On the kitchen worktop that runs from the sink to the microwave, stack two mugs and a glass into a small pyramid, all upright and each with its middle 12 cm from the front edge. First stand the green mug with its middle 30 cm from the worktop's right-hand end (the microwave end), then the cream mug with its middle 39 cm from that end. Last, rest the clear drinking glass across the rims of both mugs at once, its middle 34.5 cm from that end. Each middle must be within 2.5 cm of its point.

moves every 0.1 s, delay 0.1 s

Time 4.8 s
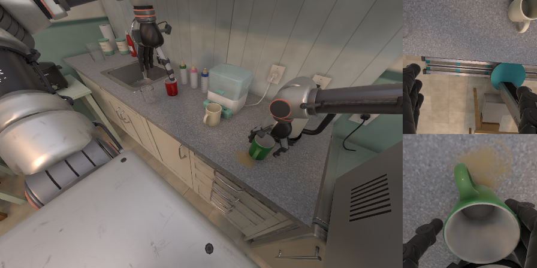C547 R565607334500600500440500580085t500455646i523554647m500557646r477550647e601512265 L458553382500600500578500438126t500576645i523426647m500426647r477426647e393512333

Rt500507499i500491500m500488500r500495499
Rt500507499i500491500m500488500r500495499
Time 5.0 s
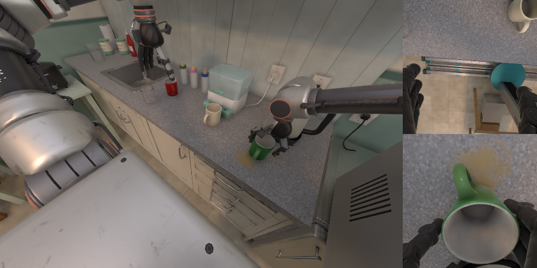C547 R565607334500600500440499580080t500458646i523552647m500555646r477548647e601512265 L458553382500600500578500438126t500576645i523426647m500426647r477426647e393512333

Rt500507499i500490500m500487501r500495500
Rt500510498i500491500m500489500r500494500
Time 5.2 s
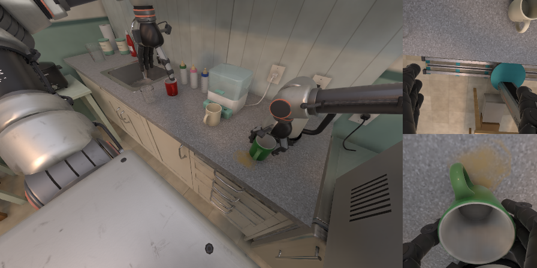C547 R565607334500600500440500580073t500460645i523548647m500551646r477545647e601512265 L458553382500600500578500438126t500576645i523426647m500426647r477426647e393512333

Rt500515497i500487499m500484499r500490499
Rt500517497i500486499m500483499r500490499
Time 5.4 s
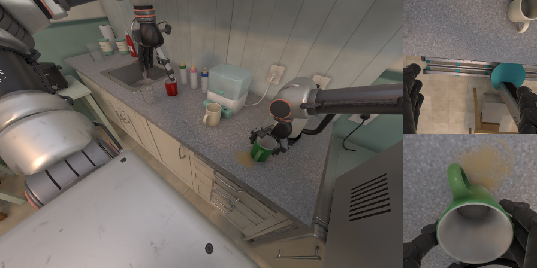C547 R565607334500600500440500580072t500460645i523547647m500550647r477542647e601512265 L458553382500600500578500438126t500576645i523426647m500426647r477426647e393512333

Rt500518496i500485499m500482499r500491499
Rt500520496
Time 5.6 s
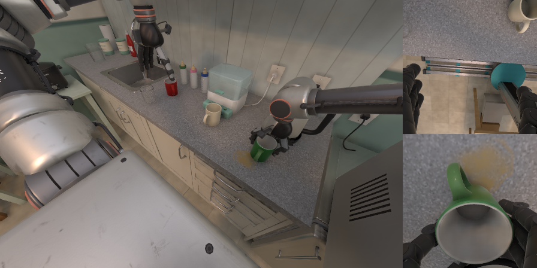C547 R565607334500600500440500580071t500460645i523546646m500549646r477539646e601512265 L458553382500600500578500438126t500576645i523426647m500426647r477426647e393512333

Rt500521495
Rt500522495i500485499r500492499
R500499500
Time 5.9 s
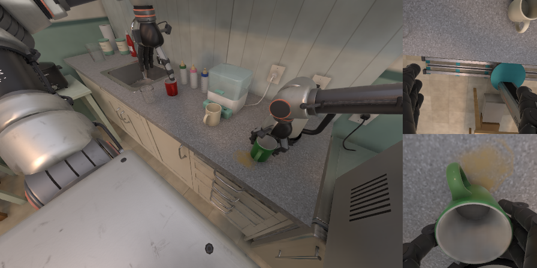C547 R565607334500600500440500580071t500460645i523546646m500548646r477539646e601512265 L458553382500600500578500438126t500576645i523426647m500426647r477426647e393512333

R498493501t500524495i500484499m500481499r500491499
R495486502
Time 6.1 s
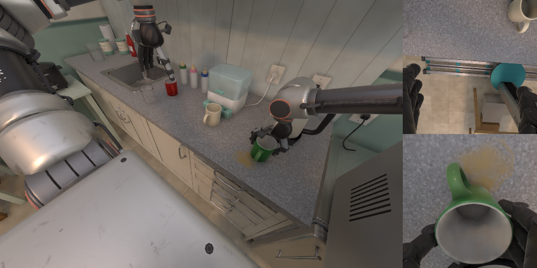C547 R565606334500600500440500580071t500460645i523546647m500548646r477539646e601512265 L458553382500600500578500438126t500576645i523426647m500426647r477426647e393512333

R483483507
R472485511e480496509
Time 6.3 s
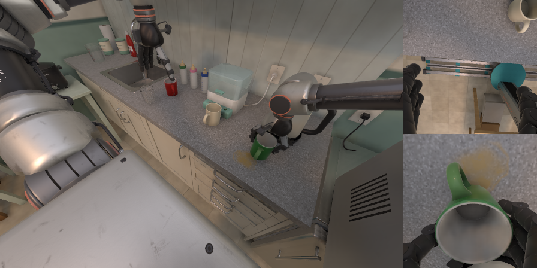C547 R562603335500600500440500580071t500460645i523545647m500548646r477539646e598511266 L458553382500600500578500438126t500576645i523426647m500426647r477426647e392512333

R468492513e476500513
R471499512e479504513
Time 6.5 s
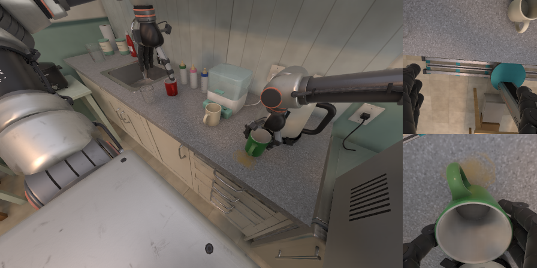C547 R555601338500600500440500580071t500460645i523545647m500548646r477539646e593510269 L458553382500600500578500438126t500576645i523426647m500426647r477426647e393512333

R478504509e484506511
R485506506e489505508
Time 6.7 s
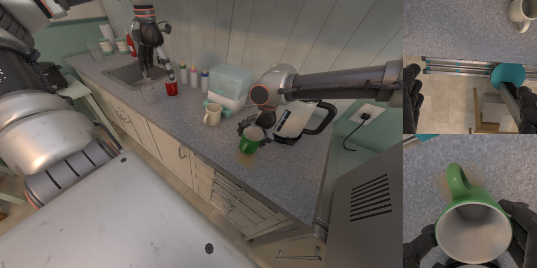C547 R550601340501600499440501580071t500460645i523546647m500548646r477539646e590512271 L458553382500600500578500438126t500576645i523426647m500426647r477426647e393512333

R493504502
R498501500
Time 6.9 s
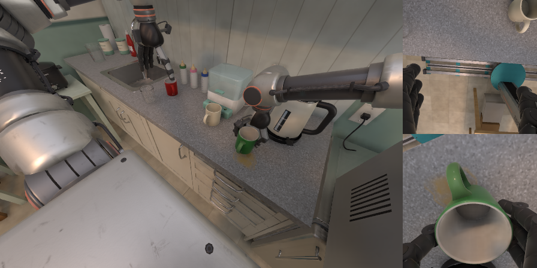C547 R548603341500600499440501580071t500460645i523546647m500548646r477539646e588513272 L458553382500600500578500438126t500576645i523426647m500426647r477426647e393512333

hold
hold
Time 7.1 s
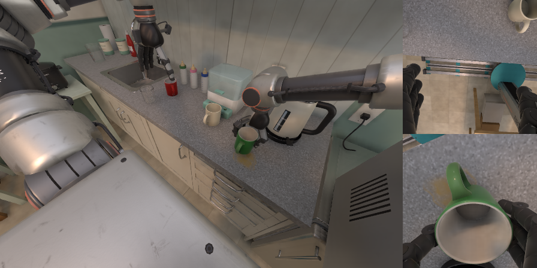C547 R548603341500600500440500580071t500460645i523546647m500548646r477539646e588513272 L458553382500600500578500438126t500576645i523426647m500426647r477426647e393512333

R500504500
R500509500
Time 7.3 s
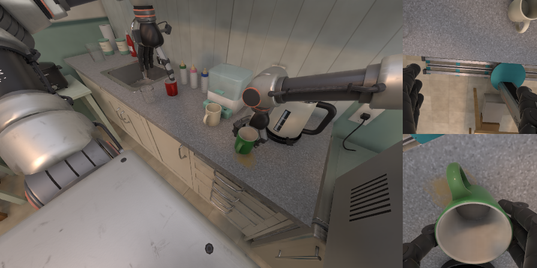C547 R548604341500600500440500580071t500460645i523546647m500548646r477539646e588513272 L458553382500600500578500438126t500576645i523426647m500426647r477426647e393512333

R500510500
R500507500
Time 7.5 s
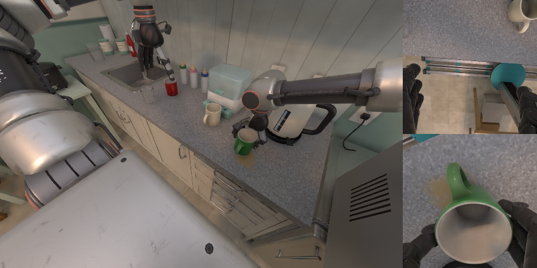C547 R548606341500600500440500580071t500460645i523546647m500548646r477539646e588515273 L458553382500600500578500438126t500576645i523426647m500426647r477426647e393512333

hold
hold
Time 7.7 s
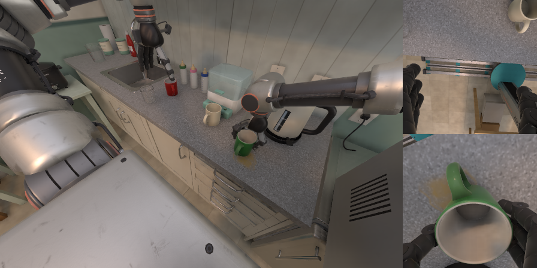C547 R548607341500600500440500580071t500460645i523546647m500548646r477539646e588515273 L458553382500600500578500438126t500576645i523426647m500426647r477426647e393512333

R500501500t500518497i500488500m500486500r500493500
Rt500506499i500496500m500495500r500498500
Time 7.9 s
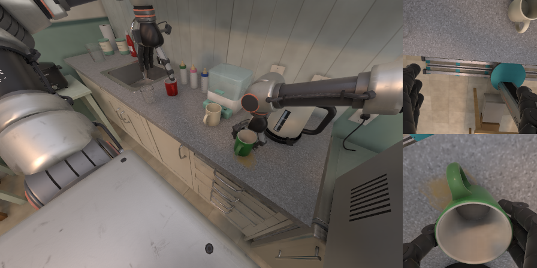C547 R548607341500600500440500580071t500460645i523546647m500548646r477539646e588515273 L458553382500600500578500438126t500576645i523426647m500426647r477426647e393512333

Rt500499500i500501500m500501500r500501500
Rt500499500i500501500m500501500r500501500
R500500499t500498500i500502500m500502500r500502500
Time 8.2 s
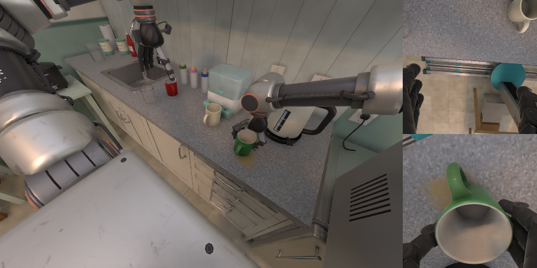C547 R548607341500600500440500580074t500458645i523547647m500550646r477540647e588515273 L458553382500600500578500438126t500576645i523426647m500426647r477426647e393512333

Rt500498500i500502500m500502500r500502500
Rt500493500i500505500m500505500r500507500
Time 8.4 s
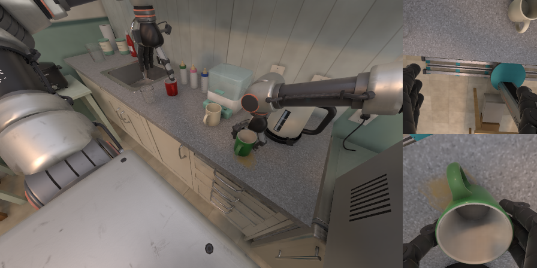C547 R548607341500600500440500580076t500458645i523548647m500551646r477541647e588515273 L458553382500600500578500438126t500576645i523426647m500426647r477426647e393512333

Rt500489500i500507500m500507500r500512500
Rt500491500i500505500m500505500r500509500
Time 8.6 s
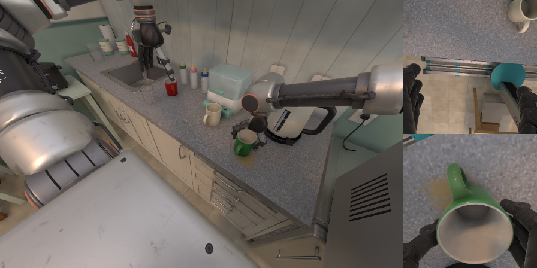C547 R548607341500600500440500580081t500455645i523551647m500554646r477545647e588515273 L458553382500600500578500438126t500576645i523426647m500426647r477426647e393512333

Ri500501500m500501500r500504500
Ri500498500m500497500
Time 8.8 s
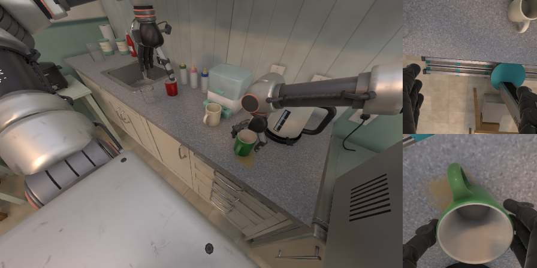C547 R548607341500600500440500580090t500449645i523554647m500557646r477551647e588515273 L458553382500600500578500438126t500576645i523426647m500426647r477426647e393512333

Ri500497500m500496500
Rm500495500
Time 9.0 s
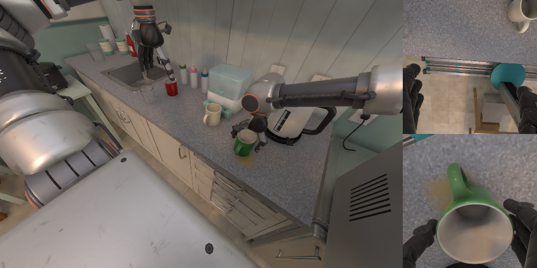C547 R548607341500600500440500580089t500448645i523552647m500555646r477551647e588515273 L458553382500600500578500438126t500576645i523426647m500426647r477426647e393512333

hold
hold
R500491500t500493500i500506500m500506500r500506500 L510505501500501500500t500494500i500506500m500506500r500506500
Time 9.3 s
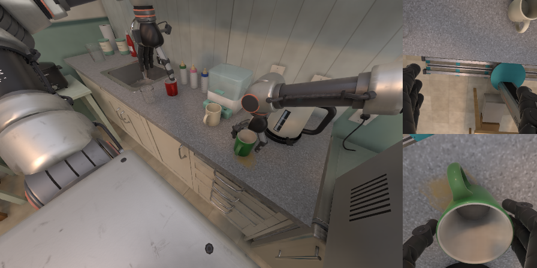C547 R548607341500600500440500580086t500448645i523551647m500552646r477551647e588515273 L458553382500600500578500438126t500576645i523426647m500426647r477426647e393512333

R500480500t500491500i500509500m500508500r500509500 L521510502500503500500t500489500i500511500m500511500r500511500
R501468500e499484491 L534515503500506500500t500488500i500512500m500512500r500512500
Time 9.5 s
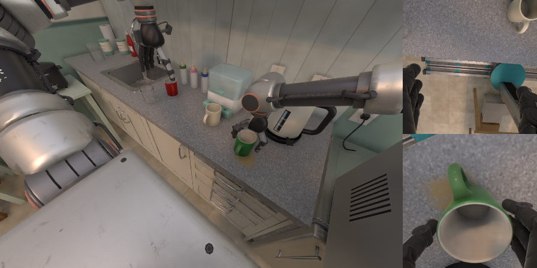C547 R548604341500600500440500580092t500445645i523554647m500554647r477554647e589513272 L461555382500600500578500437125t500572645i523430647m500430647r477430647e396510335

R502459497t500495500e499478488 L544519503500508500500t500495501i500499500m500499500r500499500
R505458486e507475481 L548521504500509500500t500492502i500503501m500503501r500503501
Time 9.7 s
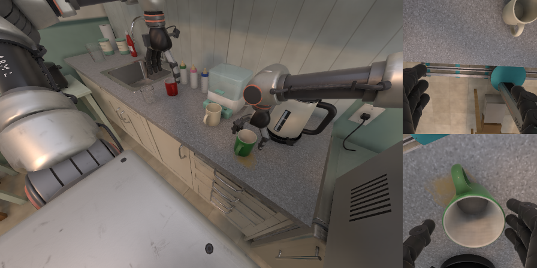C547 R548596341500600500440500580101t500440645i523559647m500559647r477559647e588508270 L469558383499600500574500433110t500565645i523437647m500437647r477437647e403506338

R509463475e515473475 L549522504500511499500t500501500i500503500m500503500r500503500
R513470466e520474470 L550522504500512498500t500500499i500503500m500503500r500503500
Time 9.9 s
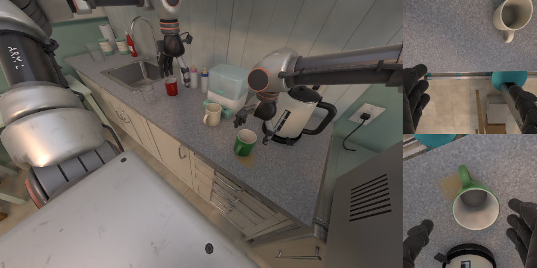C547 R549587337500600500440500580103t500439645i523560647m500559646r477560647e592502264 L479563384499600499569500428110t500563647i523436647m500436647r477436647e412503342

R516477460e523475466 L549522504501511499500t500499498i500503499m500503499r500503499
R517483456e524479464 L549524504501511499500t500497500i500501500m500501500r500501500
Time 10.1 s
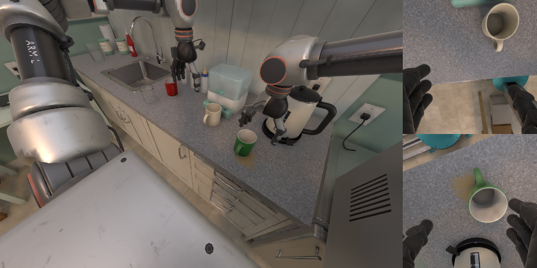C547 R553582329500600501440500580103t500438645i523560647m500559646r477560647e597497257 L490568385499600499563500422107t500564646i523439647m500439647r477439647e421502346

R517486455e524481462 L548525504500511499500t500486502i500507501m500507501r500507501
R517487455e522484461 L544529504500510499500t500500499i500499500m500499500r500499500
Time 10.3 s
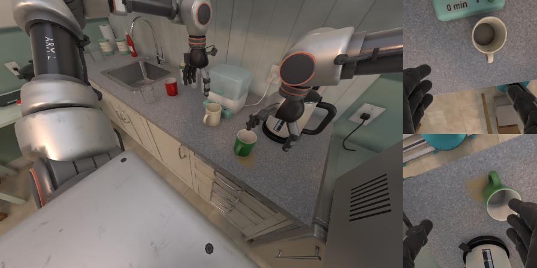C547 R556578319500600501440500580103t500438645i523560647m500559646r477560647e602492248 L501573386499600499556500417104t500562646i523440647m500440647r477440647e431502350

R517487456e521486460 L539532504501509498500t500494500i500504500m500504500r500504500
R516487456e520489460 L526529503501507498500t500505498i500498499m500498499r500498499
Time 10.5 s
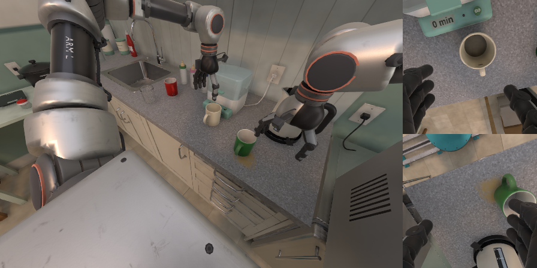C547 R560575310500600501440499580103t500438645i523560647m500559646r477560647e606489239 L510580387499600499550500413098t500558646i523442647m500442647r477442647e439504353

R515488458e519491461 L513523501500504499500t500504499
R512491467e514494469 L505513500
